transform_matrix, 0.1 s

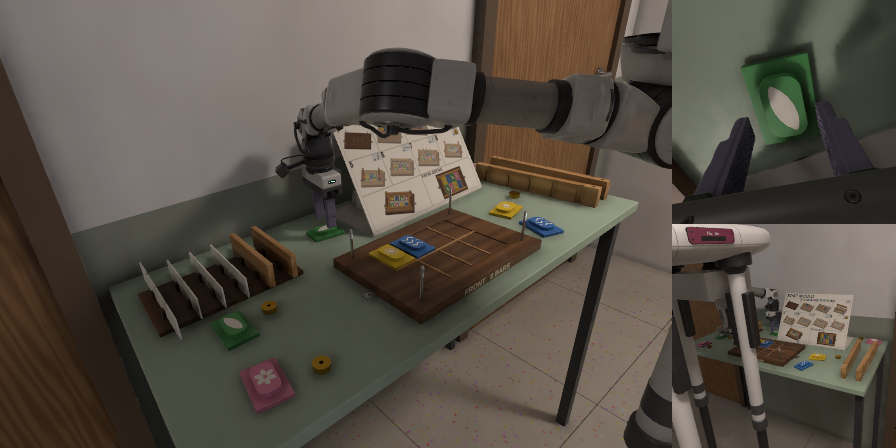R 788 186 42, 0 -1 -100, 98 -18 0, 50. Base. Camera 70 677 445, 73 -53 -44, -61 -79 -7
matrix: 0.184 0.983 -0.003 0.788 0.983 -0.184 -0.012 0.186 -0.012 -0.001 -1.000 0.042; gripper: 0.050
base: 0.000 0.000 0.000

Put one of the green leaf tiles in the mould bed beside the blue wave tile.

matrix: 0.186 0.983 -0.002 0.788 0.983 -0.186 -0.011 0.186 -0.012 0.000 -1.000 0.039
